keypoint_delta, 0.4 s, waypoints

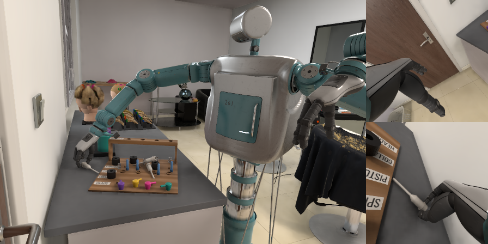R -419 458 991, -17 98 8, -55 -2 -84, 12, tips 15 28 124, 15 67 125, 7 44 75. L 296 138 494, 0 100 0, 86 0 51, 96, tips 15 12 123, 21 -106 124, 4 -106 125. Base. Camera 476, 1 24 97, 100 -6 0

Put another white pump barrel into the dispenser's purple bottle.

R500502500494501493504501508t500506500i500494500m500500500 L500500500
